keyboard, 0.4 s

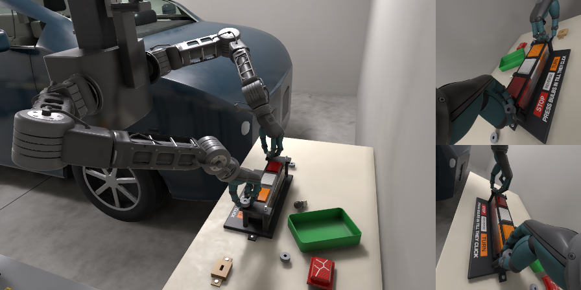R 43 558 735, 1 100 -1, 82 0 57, 16, tips 20 31 124, 24 59 125, 7 64 125, -10 42 57. L 155 553 1011, 0 100 1, -56 -1 83, 18, tips 16 -31 124, 24 -63 125, 6 -64 125, -10 -42 57. Base. Camera 1517, -3 45 89, 100 6 0

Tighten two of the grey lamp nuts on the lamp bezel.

R> a1 f1 e25 x15 thumb -3 0 -1 index 0 -1 -1 middle 0 1 1 ring 0 1 -1 L> s1 k1 e25 x15
